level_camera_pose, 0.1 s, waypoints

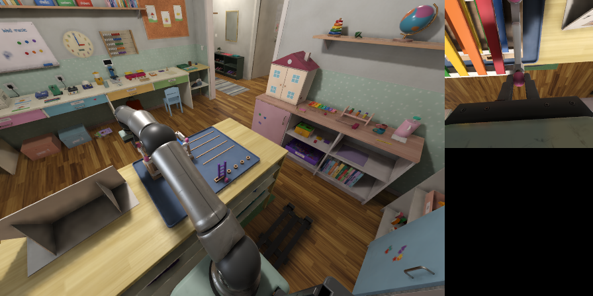R -475 548 643, -19 96 20, -74 0 -68, 21. Base. Camera 733, 0 67 74, 100 0 0
R381637411481596520426500432021 B500500500

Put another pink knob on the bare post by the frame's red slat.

R381638411481596520426500432000 B500501500
